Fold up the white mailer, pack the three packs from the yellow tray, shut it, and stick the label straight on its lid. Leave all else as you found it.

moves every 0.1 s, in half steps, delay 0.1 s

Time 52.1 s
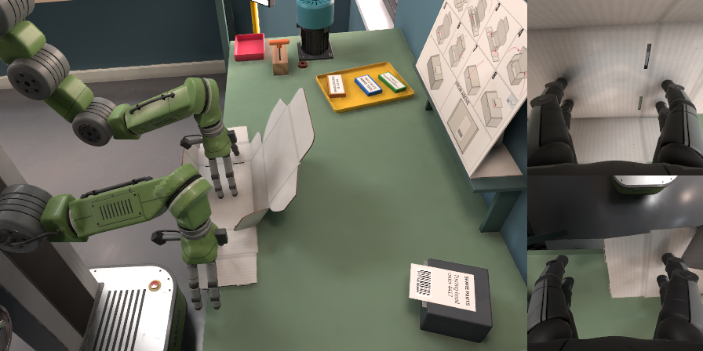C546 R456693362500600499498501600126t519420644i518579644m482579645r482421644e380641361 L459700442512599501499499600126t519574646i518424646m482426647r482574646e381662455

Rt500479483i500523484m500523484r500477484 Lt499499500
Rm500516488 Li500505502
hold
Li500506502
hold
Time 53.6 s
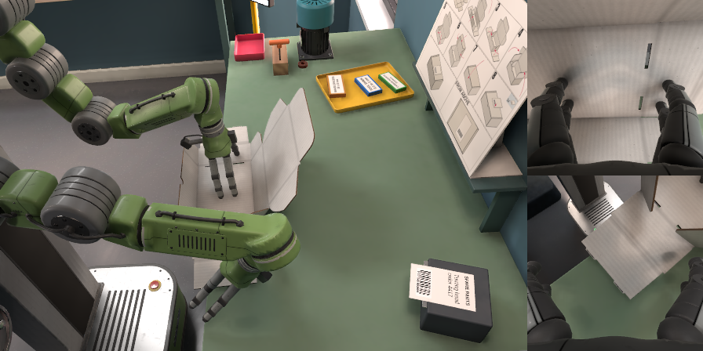C546 R467696364458582539567499574126t519399627i518601629m482602629r482398629e421624351 L460700442512599500499500600126t519575646i518425646m482426647r482574646e380661455

R524512573533570525500
R516512581531564520500 Lt498495501
R510512585527554514500 Li500509504
R504508581519536507500 Li500510504
R498506572510520502500 Lt498494502
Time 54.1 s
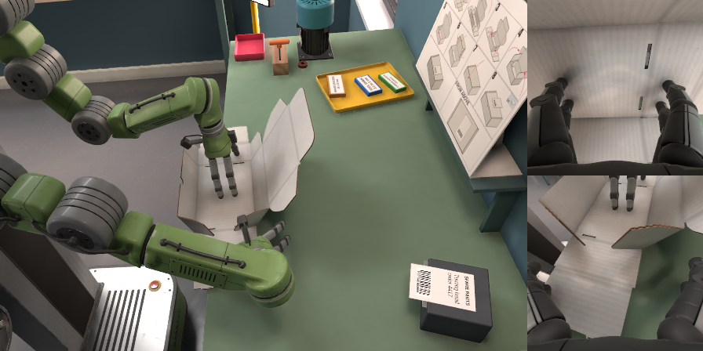C546 R471698385475561575595501531126t519399627i518601629m482602629r482398629e418628350 L459700442512599500499500600126t518575646i518424646m482426647r482574646e380661455

R493504559506510500500
R482504547508506501500 Li500511504
R465502530514504503500 Lt499494503
R449500515520502503500 Li500512504
R444500507524502505500 Lt499493503
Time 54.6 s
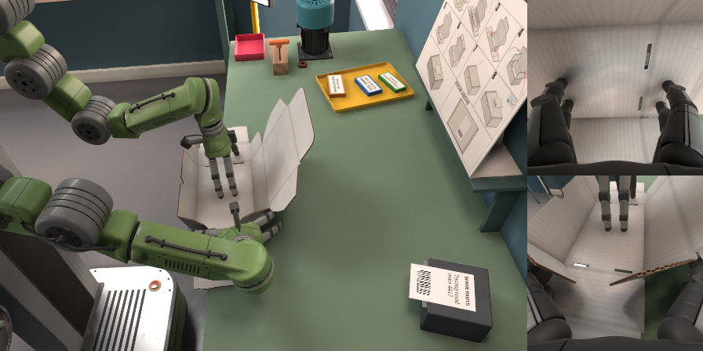C546 R464698395478553582597500525126t519399627i518601629m482602629r482398629e408633353 L459700442512599500499500600126t518575646i518424646m482426647r482574646e380661455

R448500506523502507500 Li500512504
R463500512521508506500i500501499e484504496 Le489516502
R479502516519514505500e443568504 Li500513505e489514502
R488502519518518505500i500501499e435576507 Lt499492503
R488502521516518504500
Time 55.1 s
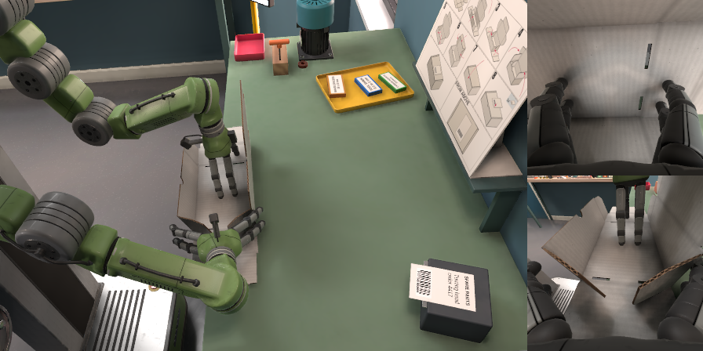C546 R455697398485536592599500516126t519399627i518602629m482602629r482398629e396643353 L460700442512599500499500600126t519575646i518425646m482426647r482574646e380661455

R493500519512516502500i500501499
R497502514508510501500 Li500514505
R499502508504506500500 Lt498492503
Ri500499501 Lt498491503
Li500515505
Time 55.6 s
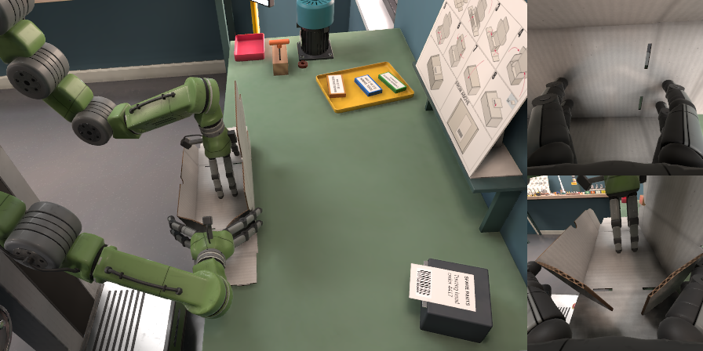C546 R455697400493529595600501507126t519399627i518604627m482602629r482398629e391646354 L460700442512599500499500600126t518575646i518425646m482426647r482574646e380661455

hold
Rt500503502i500498502m500497502r500503502
R503502503t500508507m500491505r500509505
R505502504500498500500t500513510m500497502r500513508 Lt499490503i500516504
R507502505t500512510m500502499r500513509
R511502506502498501500t500511508r500512508
